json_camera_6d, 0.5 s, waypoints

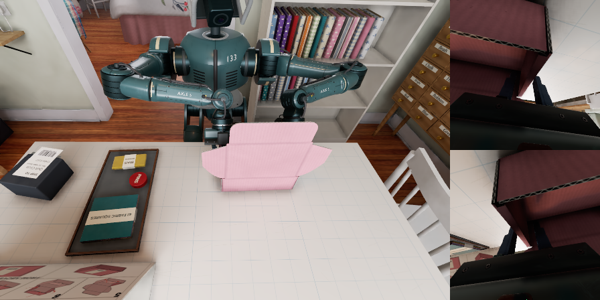R -7 50 666, 1 97 23, 100 -2 5, 35. L 219 46 680, 3 97 22, 100 -4 3, 35. Base. Camera 584, 3 -68 -74
{"right": {"position": [-0.007, 0.050, 0.666], "rotation": [-0.058, -0.226, 0.972, 0.998, -0.022, 0.054], "gripper": 0.035}, "left": {"position": [0.219, 0.046, 0.680], "rotation": [-0.043, -0.219, 0.975, 0.999, -0.040, 0.035], "gripper": 0.035}, "base": [0.000, 0.000, 0.000]}

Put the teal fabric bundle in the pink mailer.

{"right": {"position": [-0.023, -0.036, 0.643], "rotation": [-0.061, -0.327, 0.943, 0.998, -0.018, 0.058], "gripper": 0.070}, "left": {"position": [0.232, -0.041, 0.662], "rotation": [-0.066, -0.316, 0.947, 0.998, -0.024, 0.062], "gripper": 0.070}, "base": [0.000, 0.000, 0.000]}
